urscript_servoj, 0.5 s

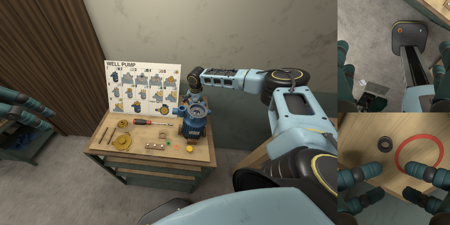R joints 90 55 -109 81 84 -72 15, 536 -382 866, 5 -14 -99, 98 21 2, 23, tips 19 -20 109, 19 20 108, -19 19 108, -19 -19 108. L joints 152 49 -116 110 -47 100 -35, 362 196 1205, 0 0 -100, 0 -100 0, 112, tips 19 66 131, 19 -66 131, -19 -66 131, -19 66 131. Torso joints 699. Base. Head -24 49. Camera 125 -32 1396, 60 -27 -75, -41 -91 0
servoj([1.5772, 0.9680, -1.8994, 1.4103, 1.4707, -1.2644, 0.2694]) # right
rq_move(203) # right
set_thumb([0.019, -0.020, 0.109]) # right
set_index([0.019, 0.020, 0.108]) # right
set_middle([-0.019, 0.019, 0.108]) # right
set_ring([-0.019, -0.019, 0.108]) # right
servoj([2.6576, 0.8639, -2.0330, 1.9259, -0.8141, 1.7412, -0.6048]) # left
rq_move(0) # left
set_thumb([0.019, 0.066, 0.131]) # left
set_index([0.019, -0.066, 0.131]) # left
set_middle([-0.019, -0.066, 0.131]) # left
set_ring([-0.019, 0.066, 0.131]) # left
set_torso([0.699])
set_base([0.000, 0.000, 0.0000])
set_head([-0.4212, 0.8498])

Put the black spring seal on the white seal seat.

servoj([1.5760, 0.9704, -1.9235, 1.4557, 1.4132, -1.2754, 0.2695]) # right
rq_move(205) # right
set_thumb([0.019, -0.019, 0.109]) # right
set_index([0.019, 0.018, 0.109]) # right
set_middle([-0.019, 0.019, 0.109]) # right
set_ring([-0.019, -0.019, 0.109]) # right
